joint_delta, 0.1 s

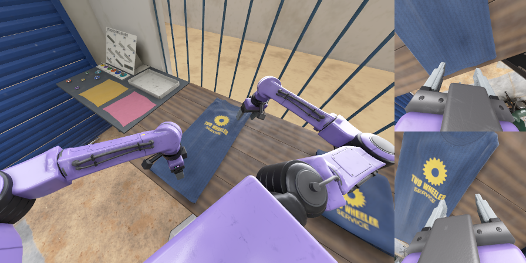R joints 109 112 73 114 -67 -98 60, 374 -540 124, 21 0 -98, -46 -88 -10, 70. L joints 98 2 80 101 -53 -94 22, 340 -104 114, -3 0 -100, -97 22 3, 70. Torso joints 728. Base. Head -35 52. Camera 112 -43 637, 50 -35 -79, -57 -82 0

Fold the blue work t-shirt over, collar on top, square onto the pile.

R494489501547526462447500 L473492522435496456375500 B500500500
